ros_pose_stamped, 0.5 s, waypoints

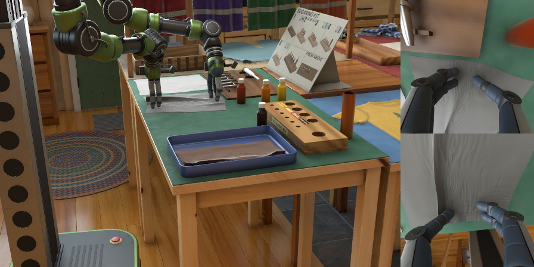R 338 153 818, 0 -3 -100, 11 -99 3, 44, tips 0 -33 145, 12 25 146, -12 33 147. L 568 175 816, 0 4 -100, 11 -99 -4, 25, tips 0 18 143, 12 -24 146, -12 -23 146. Base. Camera 304 -1665 1389, 10 93 -36, 99 -12 -3
right_pose: {position: {x: 0.3381, y: 0.1531, z: 0.8178}, orientation: {x: 0.999, y: 0.053, z: 0.000, w: 0.013}}
right_gripper: {position: 0.0443}
right_thumb: {thumb_x: 0.0000, thumb_y: -0.0326, thumb_z: 0.1453}
right_index: {index_x: 0.0115, index_y: 0.0246, index_z: 0.1465}
right_middle: {middle_x: -0.0115, middle_y: 0.0331, middle_z: 0.1468}
left_pose: {position: {x: 0.5676, y: 0.1750, z: 0.8159}, orientation: {x: -0.998, y: -0.057, z: 0.000, w: 0.022}}
left_gripper: {position: 0.0246}
left_thumb: {thumb_x: 0.0000, thumb_y: 0.0182, thumb_z: 0.1435}
left_index: {index_x: 0.0115, index_y: -0.0236, index_z: 0.1461}
left_middle: {middle_x: -0.0115, middle_y: -0.0233, middle_z: 0.1461}
base: {forward: 0.0000, left: 0.0000, turn_left: 0.000}

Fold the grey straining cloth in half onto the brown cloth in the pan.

right_pose: {position: {x: 0.3379, y: 0.1537, z: 0.8155}, orientation: {x: 0.998, y: 0.054, z: -0.002, w: 0.013}}
right_gripper: {position: 0.0761}
right_thumb: {thumb_x: 0.0000, thumb_y: -0.0549, thumb_z: 0.1440}
right_index: {index_x: 0.0115, index_y: 0.0382, index_z: 0.1467}
right_middle: {middle_x: -0.0115, middle_y: 0.0391, middle_z: 0.1468}
left_pose: {position: {x: 0.5682, y: 0.1742, z: 0.8126}, orientation: {x: -0.998, y: -0.057, z: 0.000, w: 0.013}}
left_gripper: {position: 0.0768}
left_thumb: {thumb_x: 0.0000, thumb_y: 0.0534, thumb_z: 0.1449}
left_index: {index_x: 0.0115, index_y: -0.0453, index_z: 0.1464}
left_middle: {middle_x: -0.0115, middle_y: -0.0353, middle_z: 0.1465}
base: {forward: 0.0000, left: 0.0001, turn_left: 0.000}
